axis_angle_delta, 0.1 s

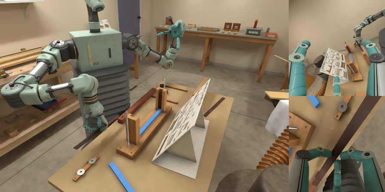R 450 -163 73, 20 3 -98, -84 -51 -19, 21, tips 0 -23 133, 13 9 132, -13 9 131. L 264 394 429, 63 -78 -7, -78 -63 -1, 142, tips 0 82 147, 71 -41 147, -71 -41 147. Base. Camera 1142 -307 651, -75 43 -50, 50 86 0

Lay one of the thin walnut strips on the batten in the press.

right position: -1.9 6.0 3.6; rotation: 0.52 -0.85 0.00 5.9; gripper: 0.6; thumb: 0.0 0.4 -0.2; index: -0.1 -0.2 -0.1; middle: 0.1 -0.2 -0.1
left position: 0.0 0.0 0.0
base: 0.0 0.0 0.0
